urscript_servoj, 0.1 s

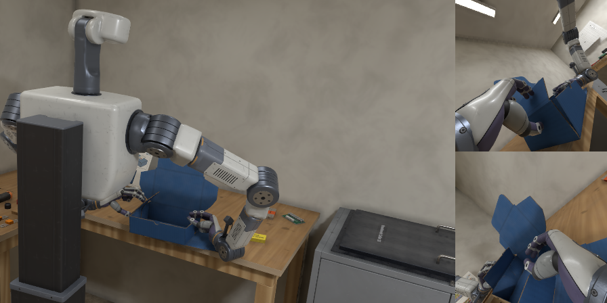R joints 50 54 -117 79 59 67 87, 446 -201 929, 2 100 4, 99 -3 14, 7, tips 18 39 121, 23 61 124, 7 62 123, -11 42 56, -22 42 51. L joints 59 39 -122 91 60 57 -9, 434 11 934, 36 -82 -45, -10 44 -89, 62, tips 15 -8 124, 24 -86 125, 6 -85 125, -10 -40 66, -22 -39 60. Torso joints 820. Base. Camera -1101 -705 1630, 94 24 -26, 27 -96 10
servoj([0.8687, 0.9447, -2.0487, 1.3833, 1.0221, 1.1754, 1.5266]) # right
rq_move(235) # right
set_thumb([0.018, 0.039, 0.121]) # right
set_index([0.023, 0.061, 0.124]) # right
set_middle([0.007, 0.062, 0.123]) # right
set_ring([-0.011, 0.042, 0.056]) # right
set_little([-0.022, 0.042, 0.051]) # right
servoj([1.0242, 0.6756, -2.1235, 1.5812, 1.0496, 0.9902, -0.1616]) # left
rq_move(90) # left
set_thumb([0.015, -0.008, 0.124]) # left
set_index([0.024, -0.086, 0.125]) # left
set_middle([0.006, -0.085, 0.125]) # left
set_ring([-0.010, -0.040, 0.066]) # left
set_little([-0.022, -0.039, 0.060]) # left
set_torso([0.820])
set_base([0.000, 0.000, 0.0000])

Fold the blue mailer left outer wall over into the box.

servoj([0.8605, 0.9342, -2.0495, 1.3664, 1.0257, 1.1764, 1.5345]) # right
rq_move(244) # right
set_thumb([0.017, 0.041, 0.121]) # right
set_index([0.023, 0.058, 0.124]) # right
set_middle([0.006, 0.062, 0.123]) # right
set_ring([-0.011, 0.043, 0.056]) # right
set_little([-0.021, 0.041, 0.051]) # right
servoj([1.0250, 0.6729, -2.1232, 1.5772, 1.0503, 0.9891, -0.1583]) # left
rq_move(91) # left
set_index([0.024, -0.085, 0.125]) # left
set_little([-0.021, -0.039, 0.060]) # left
